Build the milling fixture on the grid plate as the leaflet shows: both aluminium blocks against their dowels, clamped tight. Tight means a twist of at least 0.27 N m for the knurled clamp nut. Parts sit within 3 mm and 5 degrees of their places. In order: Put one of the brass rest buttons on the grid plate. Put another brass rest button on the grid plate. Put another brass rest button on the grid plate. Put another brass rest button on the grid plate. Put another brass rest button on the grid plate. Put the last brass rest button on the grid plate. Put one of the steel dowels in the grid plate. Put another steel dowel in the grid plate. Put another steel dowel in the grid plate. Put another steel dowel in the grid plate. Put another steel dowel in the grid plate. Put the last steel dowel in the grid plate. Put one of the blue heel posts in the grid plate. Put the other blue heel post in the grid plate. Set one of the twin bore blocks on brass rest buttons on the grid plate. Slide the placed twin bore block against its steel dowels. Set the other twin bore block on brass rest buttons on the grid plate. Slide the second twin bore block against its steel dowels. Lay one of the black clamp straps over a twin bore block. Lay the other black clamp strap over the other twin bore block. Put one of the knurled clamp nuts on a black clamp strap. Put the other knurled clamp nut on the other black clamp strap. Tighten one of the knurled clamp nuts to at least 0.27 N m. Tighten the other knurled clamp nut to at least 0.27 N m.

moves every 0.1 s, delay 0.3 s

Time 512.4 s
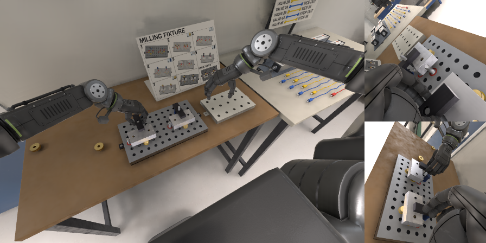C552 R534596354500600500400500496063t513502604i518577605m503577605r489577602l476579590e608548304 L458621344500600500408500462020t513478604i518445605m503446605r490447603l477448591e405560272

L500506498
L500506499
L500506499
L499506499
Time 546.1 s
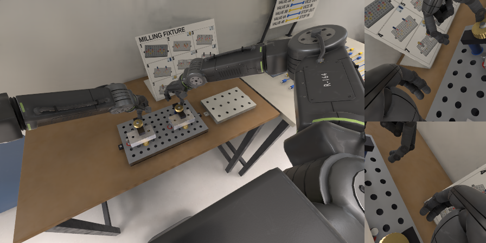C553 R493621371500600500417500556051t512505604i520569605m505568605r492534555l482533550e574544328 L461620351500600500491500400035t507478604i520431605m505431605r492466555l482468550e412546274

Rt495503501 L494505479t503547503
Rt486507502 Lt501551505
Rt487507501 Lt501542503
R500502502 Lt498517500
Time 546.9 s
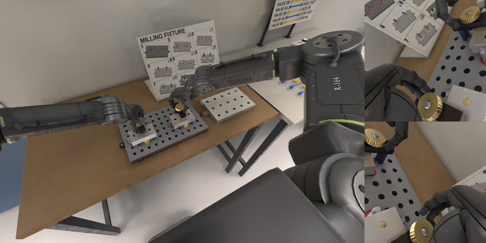C552 R497622365500600500418500557047t514509604i520569605m505568605r492534555l482533550e580546329 L457622344500600500492500400060t519504602i520431605m505431605r492466555l482468550e406547273

R501498497 L500497496
R501499498 L501498497
hold
hold
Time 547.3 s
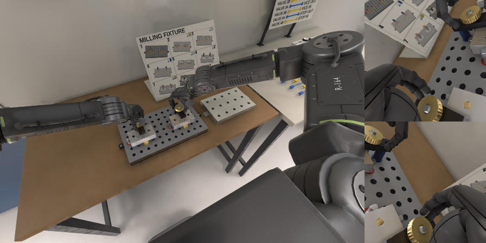C552 R498622364500600500418500557046t513510604i520569605m505568605r492534555l482533550e580546328 L457622344500600500492500400047t513491604i520431605m505431605r492466555l482468550e405547272

hold
hold
hold
R499500499501501500500t500504500i500496500m500496500
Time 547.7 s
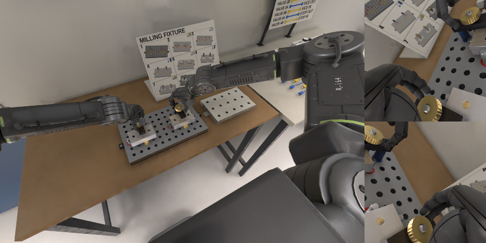C552 R498622364500600500418500557046t513510604i520569605m505568605r492534555l482533550e581546327 L458622343500600500492500400046t513490604i520431605m505431605r492466555l482468550e405547272

Rt500510500i500491500m500491500
R499500499500502500500t500512500i500488500m500488500
R499500498500501500500t500511500i500489500m500489500
Rt500501500i500499500m500499500
R500500498t501513497i499494498m500495497r500500499l500500499
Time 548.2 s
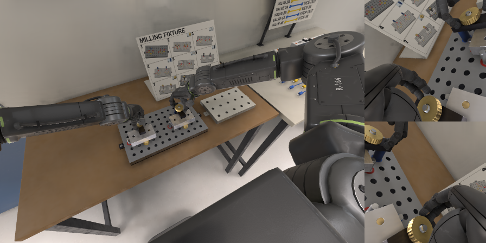C552 R498622364500600500418500558038t513513604i520565606m505564605r492534555l482533550e581546327 L458622343500600500492500400046t513490604i520431605m505431605r492466555l482468550e405547272

Rt502527490i498487495m500488494r500500497l500500498
R500500498500501500500t504535485i498481494m499482493
R500499498500507500500t503530488i498483495m499484494l501500498
R500499498500513500500t501522493i499487497m500488496r500500498l501500498
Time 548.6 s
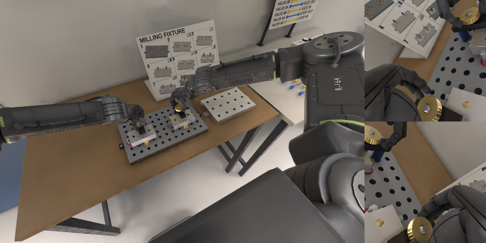C552 R498622364500600500419500558029t513518605i520560606m505560605r492534555l482533550e581546327 L458622343500600500492500400046t513490604i520431605m505431605r492466555l482468550e406547272

R500499499500519500500r500500498
R500499499500521500500t503524491i498487496m500487495r500500498l500500498
R500499499501522500500t505528489i497485495m499484494r500500498l500500498
R500499499501522500500t507531487i497484495m499482493r500500498
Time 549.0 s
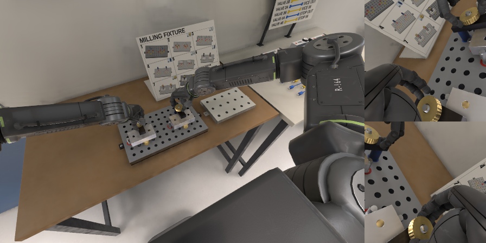C552 R498622364500600500422500563026t513520604i520559605m505560605r492534552l483533547e581547327 L458622343500600500492500400046t513490604i520431605m505431605r492466555l482468550e406547272

R501499500501523500500t509532485i497483494m499481492r500501498l500501498
R502499500500522500500t510532486e490503505
R502499500500518500500t511532486i497484495r500501499
R501499500500514500500
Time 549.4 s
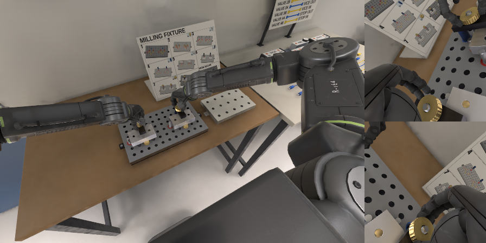C552 R498622364500600500439500579026t508521604i521558605m506561605r492534549l482533545e580549328 L458622344500600500492500400046t513490604i520431605m505431605r492466555l482468550e406547272

R502499499500510499500t513532486r500501499l500501499
R502499499500509499500
R502499499500508499500t515532485i496484494
R502499500500508500500
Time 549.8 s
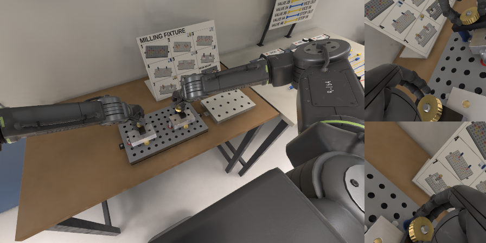C552 R498622364499600500456500590025t507521603i522557605m506560605r492535548l482534543e578550329 L458622344500600500492500400046t513490604i520431605m505431605r492466555l482468550e406547272

R501499499500498500500
hold
Rt515532485i496483494
hold
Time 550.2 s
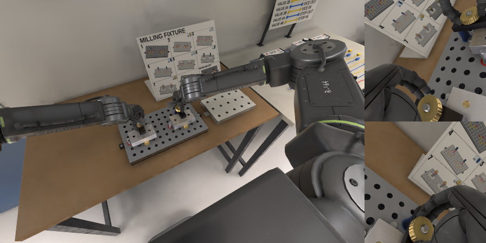C552 R498622364500600500463500593025t508521603i522558605m506561605r492536547l482535543e577551330 L458622343500600500492500400046t513490604i520431605m505431605r492466555l482468550e406547272

hold
L500500499500501500500t500495500i500505500m500505500
L500501499500502500500t500490500i500511500m500510500
Lt499488500i500512500m500512500
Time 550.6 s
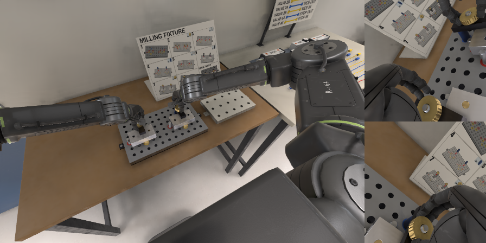C552 R498622364500600500460500591026t512521604i522558605m506561605r492536547l482535543e577551329 L458622343500600500492500400046t513490604i520431605m505431605r492466555l482468550e406547272

Lt499490500i500506500m500510500
Lt500497499i500503499m500503499
Lt502482495i499510497m500509496r500500498l500499498
Lt503469488i498517495m499515493l501500498
